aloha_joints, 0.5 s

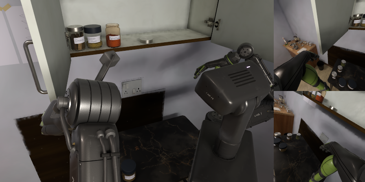R joints 89 139 -34 113 129 -94 8, 120 -467 550, 17 18 -97, 97 -22 12, 96, tips 15 -12 123, 21 106 124, 4 106 125, -13 107 122, -28 104 102. L joints 154 56 -94 97 114 -87 66, 374 203 700, 13 -47 -87, -99 -13 -8, 96, tips 15 12 123, 21 -106 124, 4 -106 125, -13 -107 122, -28 -104 102. Torso joints 463. Camera 102 461 1000, 35 -78 -51, -91 -41 0
[2.696, 0.976, -1.639, 1.689, 1.986, -1.526, 1.147, 1.00, 0.015, 0.012, 0.123, 0.021, -0.106, 0.124, 0.004, -0.106, 0.125, -0.013, -0.107, 0.122, -0.028, -0.104, 0.102, 1.554, 2.433, -0.599, 1.967, 2.254, -1.638, 0.143, 1.00, 0.015, -0.012, 0.123, 0.021, 0.106, 0.124, 0.004, 0.106, 0.125, -0.013, 0.107, 0.122, -0.028, 0.104, 0.102, 0.463]

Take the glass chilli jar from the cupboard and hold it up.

[2.555, 1.208, -1.646, 2.130, 1.799, -1.120, 1.599, 1.00, 0.015, 0.012, 0.123, 0.021, -0.106, 0.124, 0.004, -0.106, 0.125, -0.013, -0.107, 0.122, -0.028, -0.104, 0.102, 2.166, 2.557, -0.991, 2.249, 2.010, -1.694, 0.324, 1.00, 0.015, -0.012, 0.123, 0.021, 0.106, 0.124, 0.004, 0.106, 0.125, -0.013, 0.107, 0.122, -0.028, 0.104, 0.102, 0.462]
